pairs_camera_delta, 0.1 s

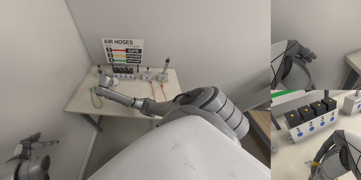R -222 -56 820, -51 26 82, 76 -31 57, 0, tips 18 39 121, 19 62 123, 7 48 68, -11 46 60. L -494 269 502, 12 9 99, 98 16 -13, 104, tips 9 10 133, 25 -112 135, 6 -113 135, -11 -113 131. Base. Head -38 51. Camera 1470, 0 -63 -77

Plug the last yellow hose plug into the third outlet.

R: position x=+24 y=-6 z=+6 rotation rx=-2.0 ry=+4.2 rz=+8.2 thumb thumb_x=+2 thumb_y=+24 thumb_z=-11 index index_x=+4 index_y=-23 index_z=-15 middle middle_x=+0 middle_y=+0 middle_z=+0 ring ring_x=+0 ring_y=-1 ring_z=+0 | L: position x=+0 y=+0 z=+0 thumb thumb_x=+0 thumb_y=+0 thumb_z=+0 index index_x=+0 index_y=+0 index_z=+0 middle middle_x=+0 middle_y=+0 middle_z=+0 | base forward=+0 left=+0 turn_left=+0.0
